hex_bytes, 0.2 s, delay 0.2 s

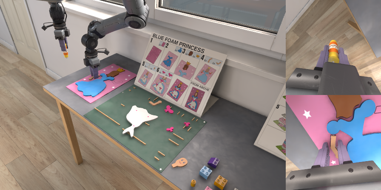R -282 663 1076, 0 100 0, 58 0 -82, 25. L -482 562 1231, -1 100 -1, -1 -1 -100, 26. Base. Camera 1391, 0 60 80, 100 0 0

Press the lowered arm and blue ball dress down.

7DD8807DC800800800BCD800800800800800800D72800800800
